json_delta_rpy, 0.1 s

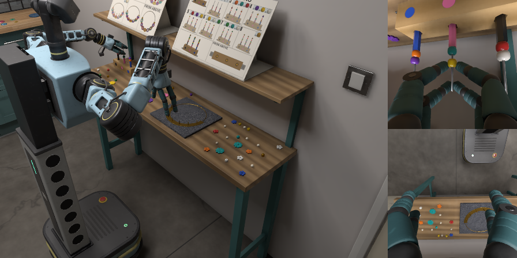R 251 -350 1072, 0 0 -100, 0 100 0, 112, tips 19 -66 131, 19 66 131, -19 66 131, -19 -66 131. L 595 473 935, 80 -24 -55, 28 96 0, 9, tips 18 12 131, 19 -13 131, -19 -6 129, -19 8 129. Base. Camera -359 -1208 1706, 55 60 -58, 74 -67 1

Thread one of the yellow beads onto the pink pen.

{"left": {"grip": 0.00}}
